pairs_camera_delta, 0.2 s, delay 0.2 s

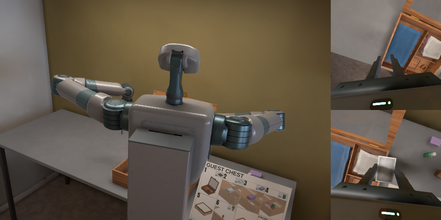R 213 261 1665, 3 80 60, 94 18 -28, 64. L -231 130 1703, -6 92 38, 100 5 4, 34. Base. Camera 1064, 6 -92 -39

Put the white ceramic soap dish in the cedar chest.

R: position x=-110 y=+19 z=-37 rotation rx=-0.3 ry=+3.8 rz=+1.9 grip=-6 | L: position x=-1 y=+0 z=+0 rotation rx=+0.0 ry=+0.0 rz=-0.1 | base forward=+0 left=+0 turn_left=+0.0
